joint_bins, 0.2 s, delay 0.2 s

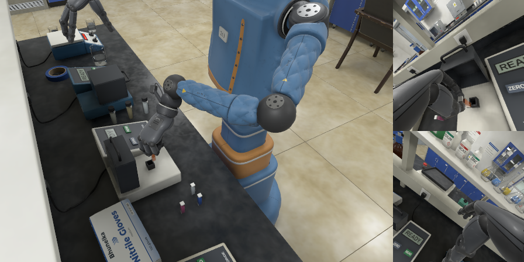R joints 99 13 -67 78 58 -97 56, 596 -49 434, 0 0 -100, 100 0 0, 96, tips 17 -13 122, 29 106 124, 6 107 125, -18 107 121. L joints 72 39 -86 106 34 -87 94, 538 201 129, 1 0 -100, -91 -42 -1, 0, tips 16 -35 123, 24 -57 125, 6 -45 64, -13 -42 57. Torso joints 456. Camera 715 810 800, -35 -64 -69, -88 48 0

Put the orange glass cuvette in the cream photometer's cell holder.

128 128 128 128 128 128 128 255 128 128 128 128 128 128 128 128 128 128 128 128 128 127 128 127 129 129 125 0 128 128 128 128 128 128 128 128 128 128 128 128 128
